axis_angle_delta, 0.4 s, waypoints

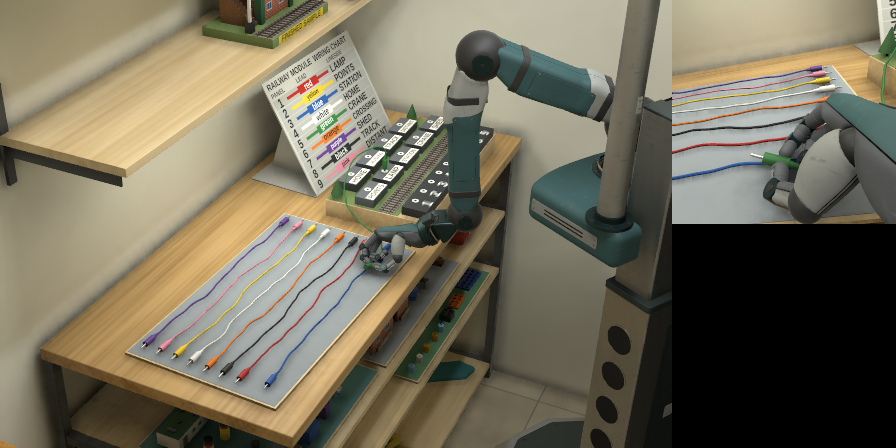R 340 441 837, -11 76 -64, 99 14 0, 1, tips 18 34 106, 19 56 108, 6 43 70. Base. Camera -1200 1541 2102, 71 -47 -52, -55 -84 0

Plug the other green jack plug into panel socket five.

position: 2.2 -3.8 5.0; rotation: -0.59 -0.77 0.23 12.7; gripper: 0.0; thumb: 0.0 0.3 -0.1; index: 0.1 -0.4 -0.2; middle: 0.0 0.0 -0.4
base: 0.0 0.0 0.0
